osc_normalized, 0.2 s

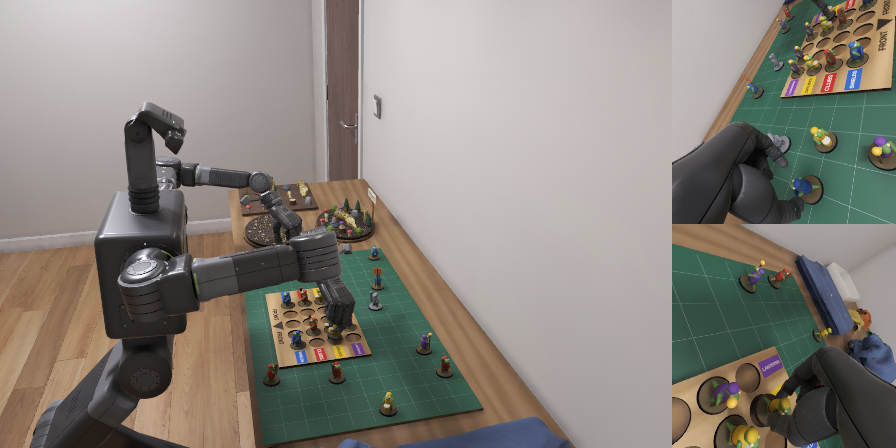R 435 -43 57, -18 -10 -98, 49 -87 0, 6, tips 15 30 125, 16 58 126, 6 44 70, -10 41 61, -22 39 56. L 370 400 77, 0 0 -100, -70 72 0, 23, tips 15 -20 125, 15 -73 126, 6 -43 74, -10 -40 66, -22 -39 59. Base. Camera 185 -1206 875, 19 89 -41, 98 -22 -1

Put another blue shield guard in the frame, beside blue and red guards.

[0.003, 0.000, -0.034, 0.044, 0.031, -0.021, 1.00, 0.000, 0.000, 0.000, 0.000, 0.000, 0.000, 0.000, 0.000, 0.000, 0.000, 0.000, 0.000, 0.000, 0.000, 0.000, 0.002, 0.001, -0.071, -0.002, 0.001, 0.042, 0.64, -0.001, -0.034, 0.000, 0.000, 0.030, 0.000, 0.000, 0.000, 0.000, 0.000, 0.000, 0.000, 0.000, 0.000, 0.000, 0.000, 0.000, 0.000]
